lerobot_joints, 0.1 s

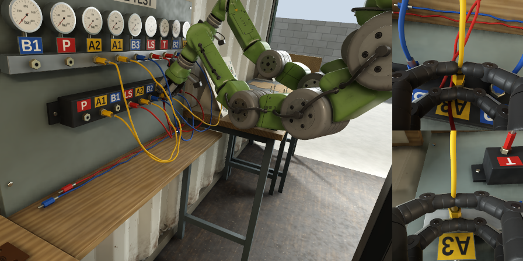R joints 16 37 58 42 138 135 29, 685 -334 349, 52 0 -86, 1 100 1, 0, tips 19 -8 127, 18 3 128, -18 5 132, -18 -4 132. L joints -31 39 24 62 133 116 82, 670 -114 213, 52 -13 -84, 0 99 -15, 2, tips 18 11 131, 18 -7 132, -18 -5 133, -18 5 133. Torso joints 663. Base. Camera 176 708 452, 37 -86 -36, -90 -43 10
{"right_j1.pos": 15.6, "right_j2.pos": 37.0, "right_j3.pos": 57.7, "right_j4.pos": 41.9, "right_j5.pos": 137.6, "right_j6.pos": 135.4, "right_j7.pos": 28.8, "right_grip.pos": 0, "right_thumb_x.pos": 18.6, "right_thumb_y.pos": -8.1, "right_thumb_z.pos": 127.4, "right_index_x.pos": 18.4, "right_index_y.pos": 3.4, "right_index_z.pos": 127.8, "right_middle_x.pos": -18.4, "right_middle_y.pos": 4.9, "right_middle_z.pos": 132.3, "right_ring_x.pos": -18.4, "right_ring_y.pos": -4.3, "right_ring_z.pos": 132.0, "left_j1.pos": -30.7, "left_j2.pos": 39.4, "left_j3.pos": 23.8, "left_j4.pos": 62.1, "left_j5.pos": 132.9, "left_j6.pos": 115.6, "left_j7.pos": 81.9, "left_grip.pos": 1, "left_thumb_x.pos": 18.3, "left_thumb_y.pos": 11.1, "left_thumb_z.pos": 131.0, "left_index_x.pos": 18.4, "left_index_y.pos": -6.7, "left_index_z.pos": 131.7, "left_middle_x.pos": -18.4, "left_middle_y.pos": -5.3, "left_middle_z.pos": 133.0, "left_ring_x.pos": -18.4, "left_ring_y.pos": 5.1, "left_ring_z.pos": 132.9, "t1.pos": 662.6, "forward.pos": 0.0, "left.pos": 0.0, "turn_left.pos": 0.0}

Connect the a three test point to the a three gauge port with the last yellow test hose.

{"right_j1.pos": 15.1, "right_j2.pos": 39.9, "right_j3.pos": 53.8, "right_j4.pos": 40.9, "right_j5.pos": 139.5, "right_j6.pos": 132.1, "right_j7.pos": 30.6, "right_grip.pos": 0, "right_thumb_x.pos": 18.5, "right_thumb_y.pos": 8.8, "right_thumb_z.pos": 116.4, "right_index_x.pos": 18.4, "right_index_y.pos": -22.4, "right_index_z.pos": 108.1, "right_middle_x.pos": -18.4, "right_middle_y.pos": -26.0, "right_middle_z.pos": 103.7, "right_ring_x.pos": -18.4, "right_ring_y.pos": 26.4, "right_ring_z.pos": 104.3, "left_j1.pos": -29.7, "left_j2.pos": 42.4, "left_j3.pos": 21.4, "left_j4.pos": 59.2, "left_j5.pos": 135.2, "left_j6.pos": 112.5, "left_j7.pos": 83.1, "left_grip.pos": 0, "left_thumb_x.pos": 18.3, "left_thumb_y.pos": -1.4, "left_thumb_z.pos": 123.0, "left_index_x.pos": 18.4, "left_index_y.pos": 12.4, "left_index_z.pos": 118.5, "left_middle_x.pos": -18.4, "left_middle_y.pos": 17.7, "left_middle_z.pos": 116.5, "left_ring_x.pos": -18.4, "left_ring_y.pos": -17.4, "left_ring_z.pos": 116.4, "t1.pos": 662.7, "forward.pos": -0.1, "left.pos": -0.1, "turn_left.pos": 0.0}
